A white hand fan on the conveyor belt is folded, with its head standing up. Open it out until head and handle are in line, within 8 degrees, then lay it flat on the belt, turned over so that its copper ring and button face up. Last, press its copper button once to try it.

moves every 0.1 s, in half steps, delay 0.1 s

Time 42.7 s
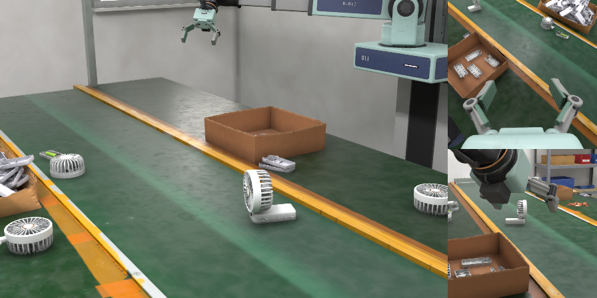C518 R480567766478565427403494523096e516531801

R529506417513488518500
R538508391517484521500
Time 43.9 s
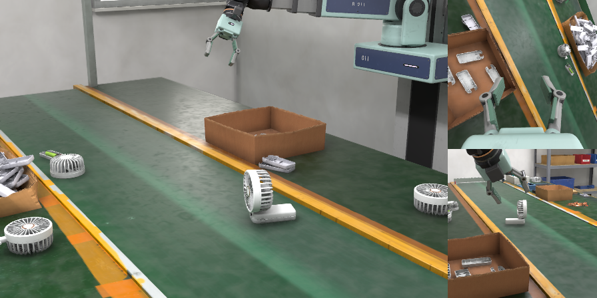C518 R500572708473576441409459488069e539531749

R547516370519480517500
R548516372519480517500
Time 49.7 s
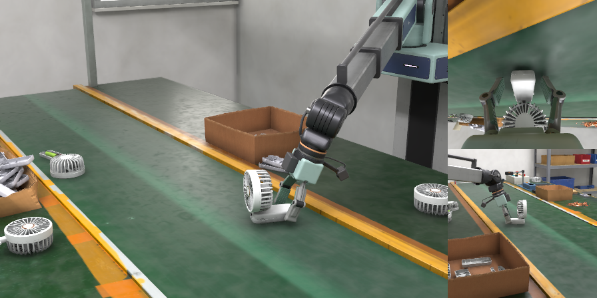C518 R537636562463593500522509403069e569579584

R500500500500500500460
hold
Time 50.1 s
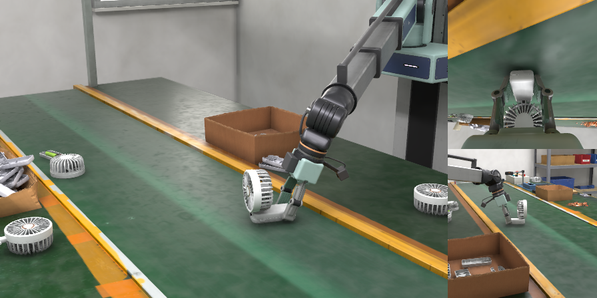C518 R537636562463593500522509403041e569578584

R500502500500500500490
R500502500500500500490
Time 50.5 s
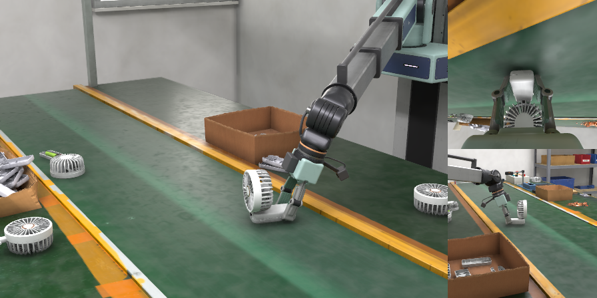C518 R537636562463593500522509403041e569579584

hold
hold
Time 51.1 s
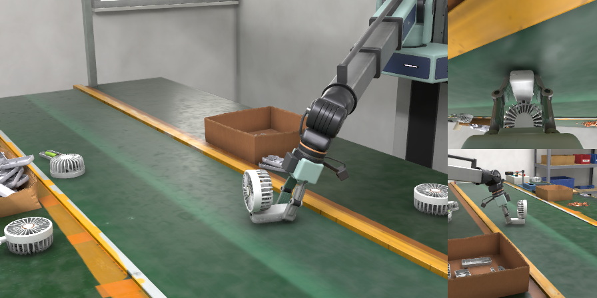C518 R537636562463593500522509403041e569579584

hold
hold
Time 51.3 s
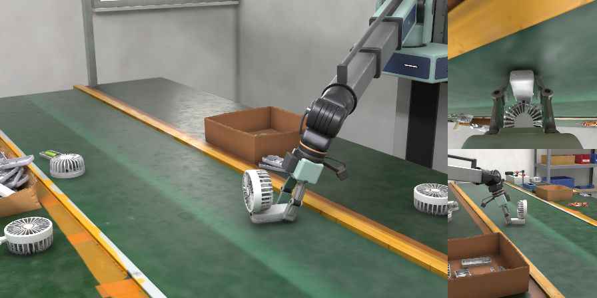C518 R537636562463593500522509403041e569579584

R500490498500502496500
R500476498498506490500
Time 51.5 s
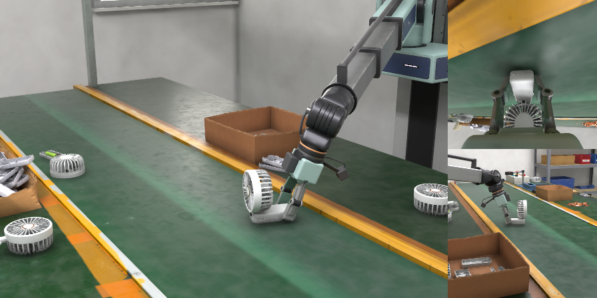C518 R537636562463593500522509403041e569579584

R502460496495510478500
R502450494493514468500
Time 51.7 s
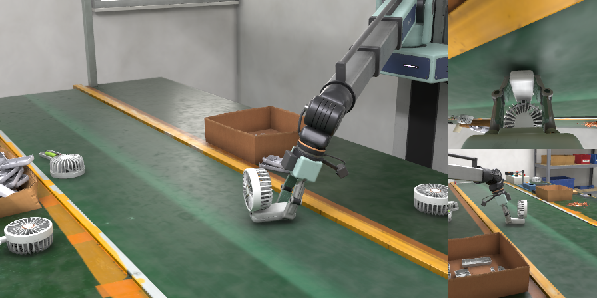C518 R538633562468595500520507402041e567575584

R502450492491518462500
R502454492489520458500
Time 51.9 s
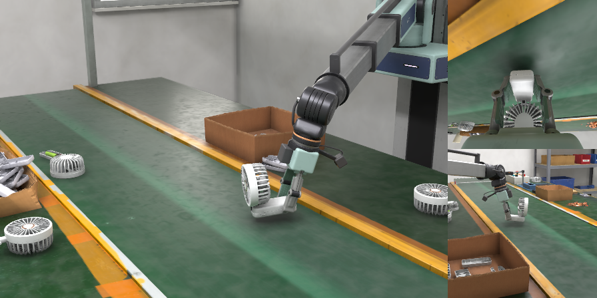C518 R538630561475597499517503401041e564572584

R502458494489520458500
R502460494489520458500
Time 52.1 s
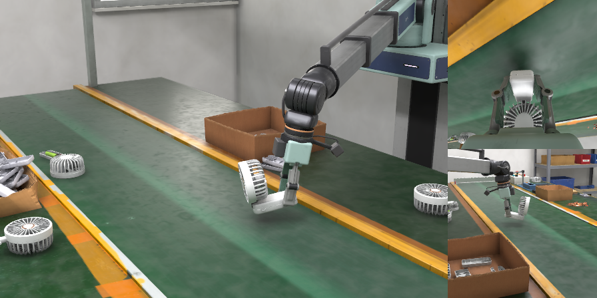C518 R538626560487599497511499401041e558568584

R498466496489520458500
R498468496489520458500
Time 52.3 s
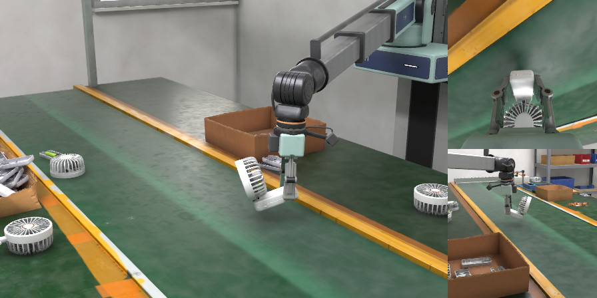C518 R538622560502600494503494400041e549563585

R496470496489518458500
R496474498489518458500
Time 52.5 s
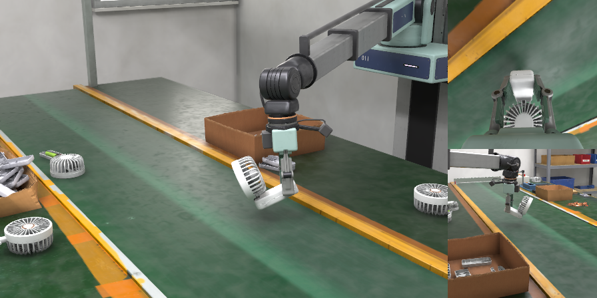C518 R538620560510599491498491400041e546562586

R494478498489520458500
R492482500488520456500
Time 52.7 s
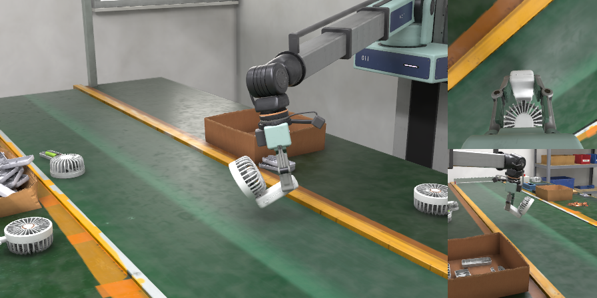C518 R537618559522597487491488401041e540561587

R490482500488520456500
R488486502489520458500
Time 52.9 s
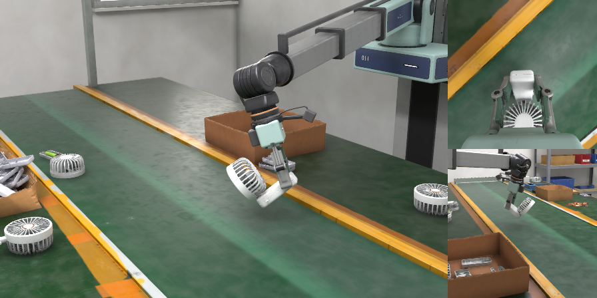C518 R537616559535592481482486403041e531562591

R488488502491520458500
R488490502491520458500
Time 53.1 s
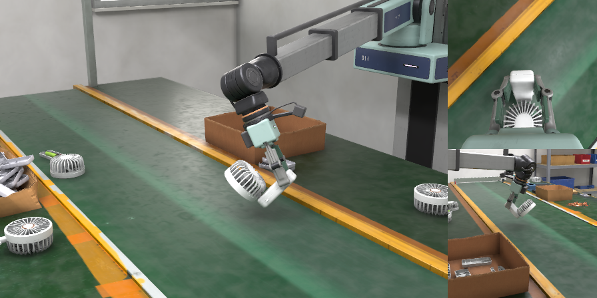C518 R536616560543587477476486404041e528562592

R486492502489520458500
R484496505489520458500
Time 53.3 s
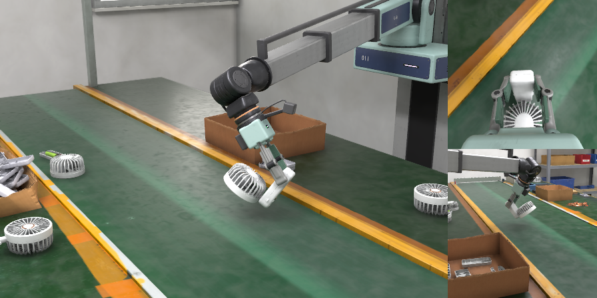C518 R535615560551581472469487406041e522565595

R484500505489520458500
R482502505489518458500
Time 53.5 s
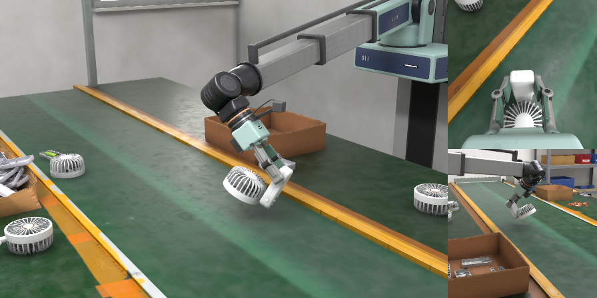C518 R534614560559573466462488408041e517568598

R482502507489518458500
R480504507489520458500
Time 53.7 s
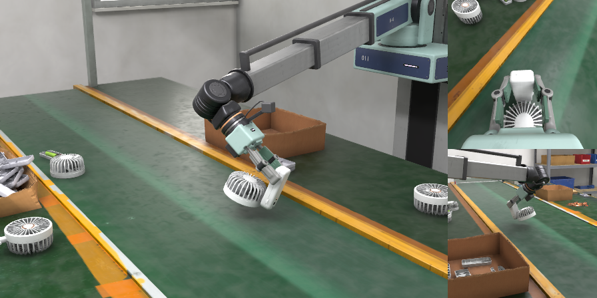C518 R532615560565564460456490411041e512573601

R478508509489520458500
R478510507489520458500
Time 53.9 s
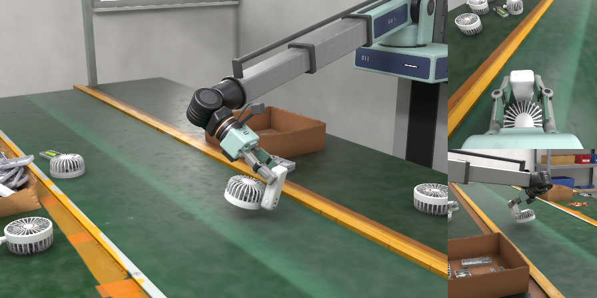C518 R531615561570555454450493414041e508578604

R480510507491516464500
R484508505493514472500
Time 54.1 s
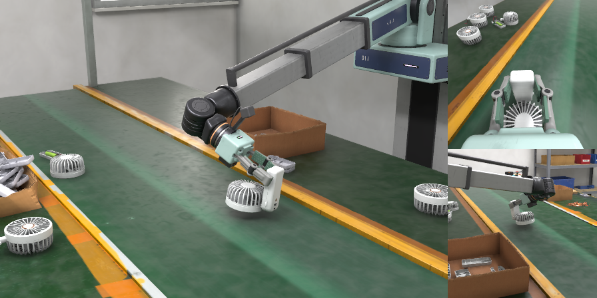C518 R528616562574542448443497418041e503587609

R490504502
hold
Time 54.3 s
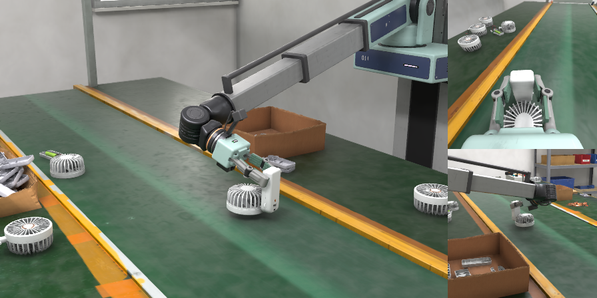C518 R527617562575537445441499419041e502589610

hold
R500500500500500500500
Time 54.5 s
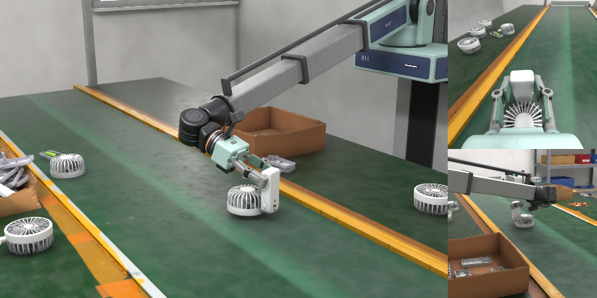C518 R527617562575536444440500420041e502590611

hold
hold
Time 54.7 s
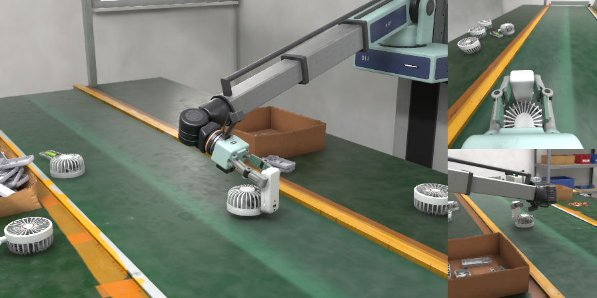C518 R527617562575536444440500420041e501590611

hold
hold
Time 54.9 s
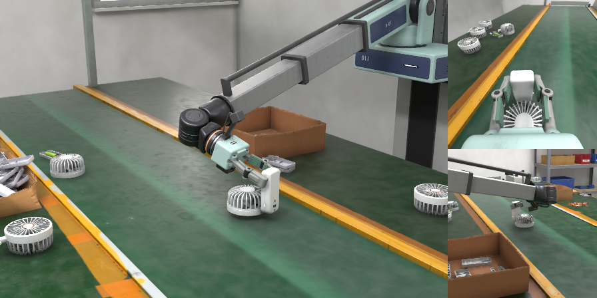C518 R527617562575536444440500420041e501591611

hold
hold
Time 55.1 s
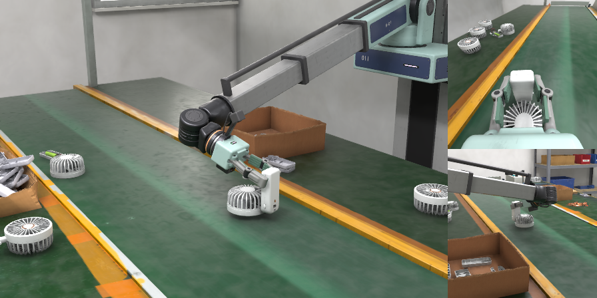C518 R527617562575536444440500420041e502591611

hold
hold
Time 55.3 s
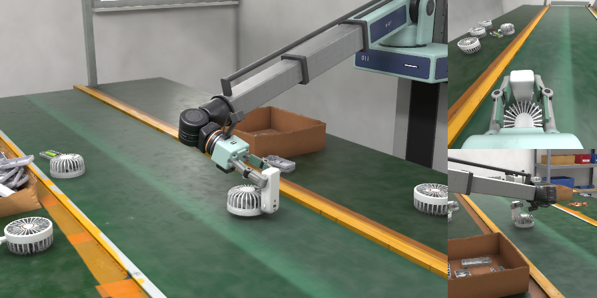C518 R527617562575536444440500420041e502591611

R500502500
R500506500500500498500
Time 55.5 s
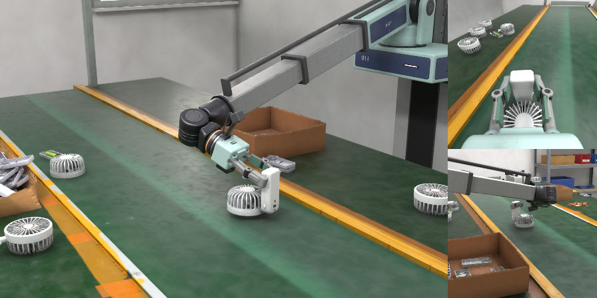C518 R527617562575536444440500420041e502591611

R498512500
R498514500
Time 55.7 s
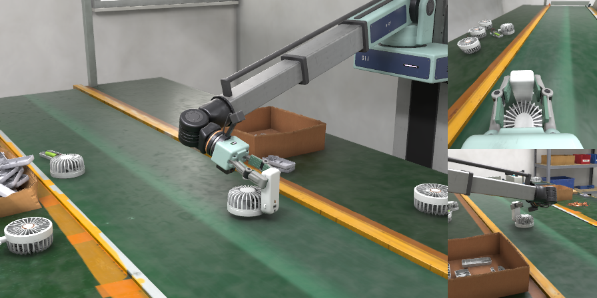C518 R527617562575536444440500420041e501591611

R498514500
R498510498502500500528
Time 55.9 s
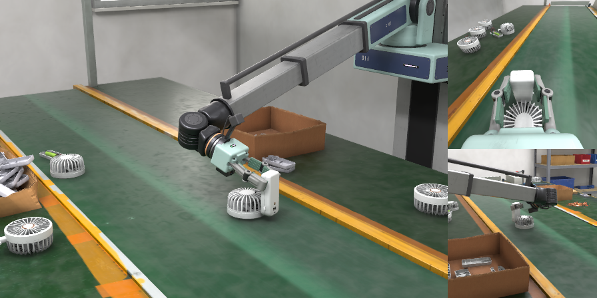C518 R527619562575535444440500420041e501592611

hold
R500504500
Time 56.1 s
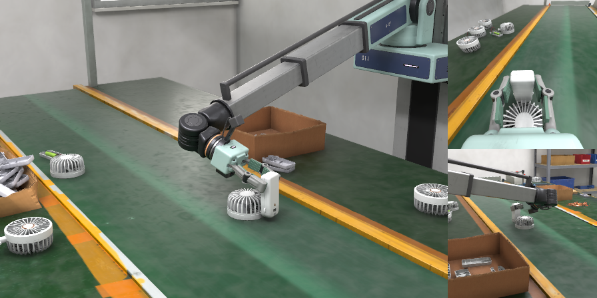C518 R527619562575536444440501420051e501593611

hold
hold
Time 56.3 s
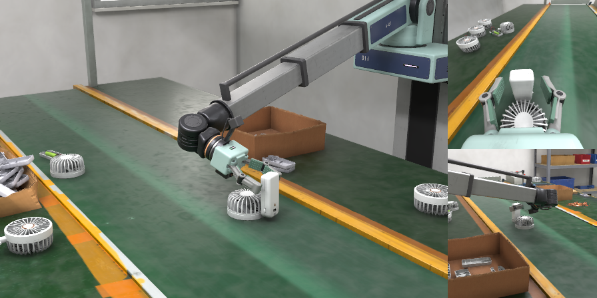C518 R527620562575536445440501420069e501593611

R500502500504500506500
R500502498508500514500
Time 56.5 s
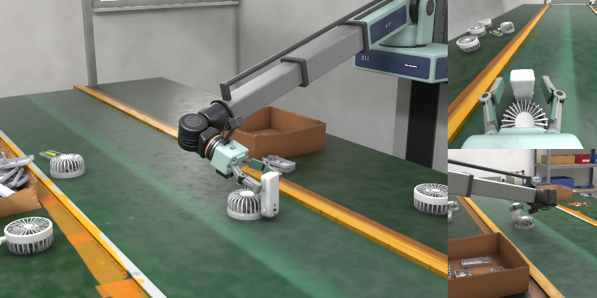C518 R527620562575536445440501420069e501593611

R502504498517500523500
R504506498523500531500
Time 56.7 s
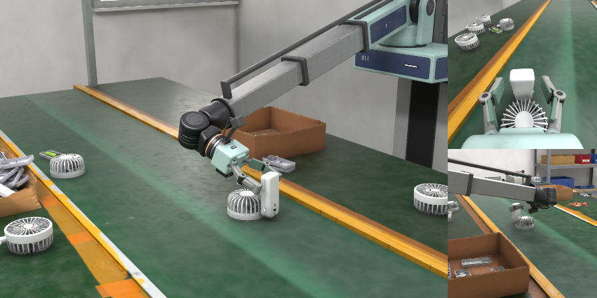C518 R527620562573541446440501420069e502592610

R506508498527500537500
R506508496529500539500
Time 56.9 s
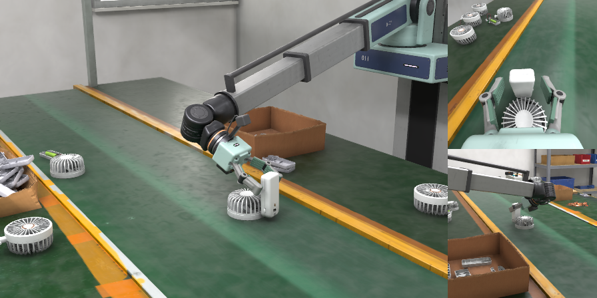C518 R527621562569551449440501420069e504588609

R504506498529500539500
R502506498529500539500
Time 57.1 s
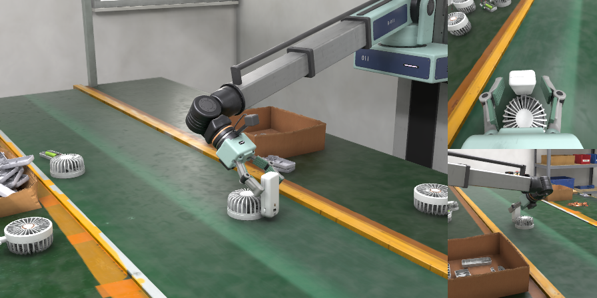C518 R528621561563562454440501420069e507582607

R502508498529500539500
R502508498529500541500
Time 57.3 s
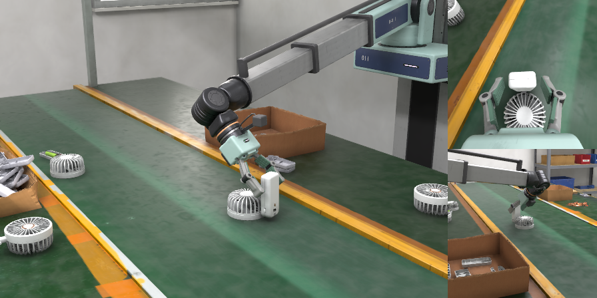C518 R528622561555573459440501420069e511577604

R502508500529498541500
R502508500529498539500
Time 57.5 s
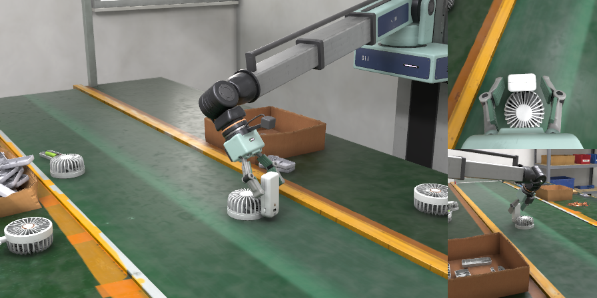C518 R528623561546582466440501420069e516573600

R500506498529500539500
R502506498529500539500
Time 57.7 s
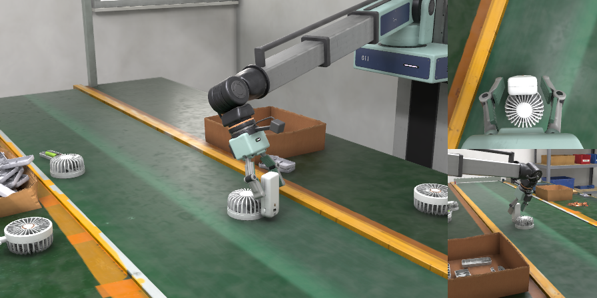C518 R528623561534591476440501420069e524568595

R502508500529500539500
R502508500529500539500
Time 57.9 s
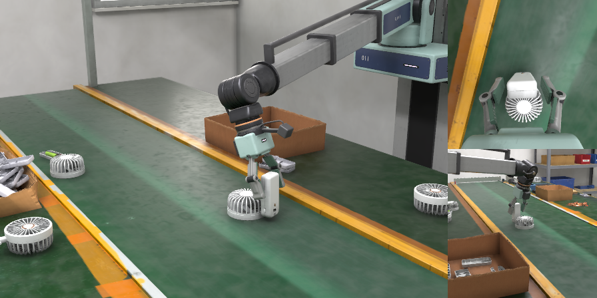C518 R528624561526595482440501420069e526567593

R500508500529500539500
R502506498527500541500
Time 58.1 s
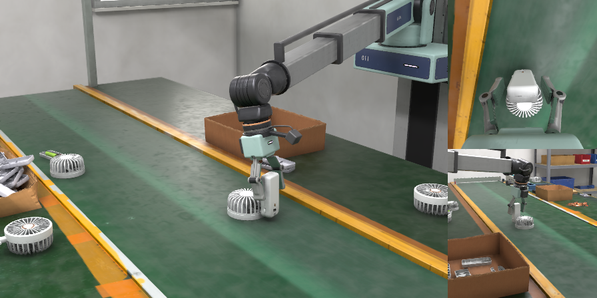C518 R528625561513599492440501420069e535565586

R500506498527500541500
R502506498529500541500
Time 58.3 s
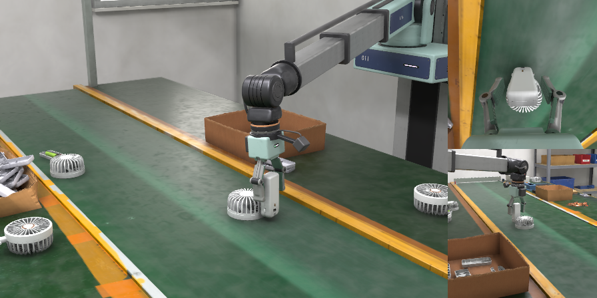C518 R528625561504600498440501420069e538565584

R500508500529500539500
R500508500529500539500
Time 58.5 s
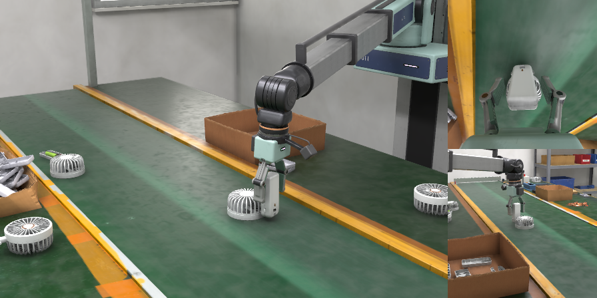C518 R528626561492599506440500420069e544566580

R500508500529500539500
R500508500529500539500
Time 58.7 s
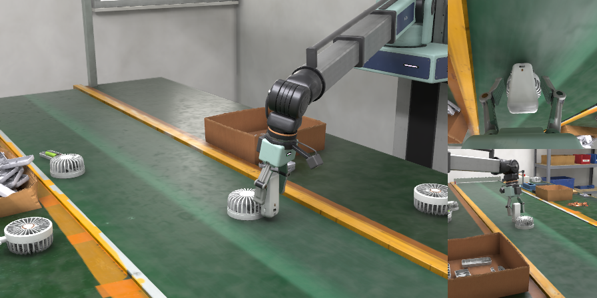C518 R528626561481597514440500420069e549567576

R500508500529500539500
R500506500529500539500
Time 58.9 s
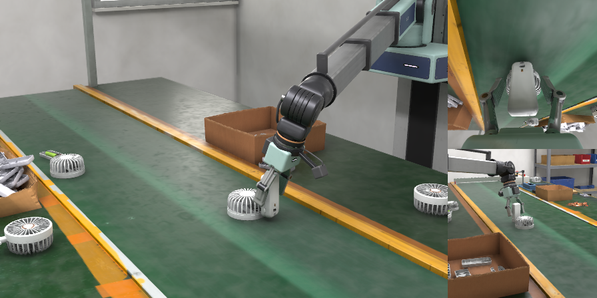C518 R528627561470593523440500420069e555570571

R500506500529498539500
R502506500529500539500
